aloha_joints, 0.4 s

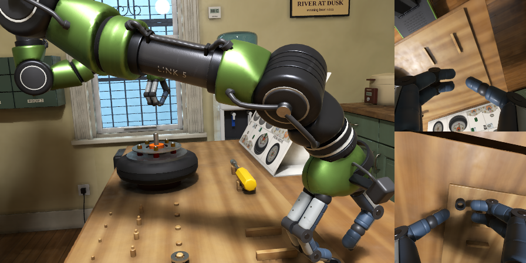R joints 22 38 38 32 -46 127, 690 -416 38, -1 0 -100, -97 -26 1, 32, tips 0 -25 129, 12 24 130, -12 24 130. L joints 13 -4 119 -28 -86 -138, 444 359 168, 0 0 -100, 49 87 0, 16, tips 0 17 129, 12 -16 131, -12 -16 131. Torso joints 778. Base. Camera 486 -800 284, 7 98 -18, 100 -8 -4
[0.233, -0.078, 2.082, -0.489, -1.493, -2.412, 0.13, 0.000, 0.017, 0.129, 0.012, -0.016, 0.131, -0.012, -0.016, 0.131, 0.376, 0.657, 0.658, 0.556, -0.806, 2.222, 0.25, 0.000, -0.025, 0.129, 0.012, 0.024, 0.130, -0.012, 0.024, 0.130, 0.778, 0.000, 0.000, 0.000]

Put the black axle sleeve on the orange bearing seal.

[0.233, -0.078, 2.082, -0.489, -1.494, -2.412, 0.13, 0.000, 0.017, 0.129, 0.012, -0.016, 0.131, -0.012, -0.015, 0.131, 0.376, 0.694, 0.545, 0.600, -0.739, 2.161, 0.25, 0.000, -0.025, 0.129, 0.012, 0.024, 0.130, -0.012, 0.024, 0.131, 0.778, 0.000, 0.000, 0.000]
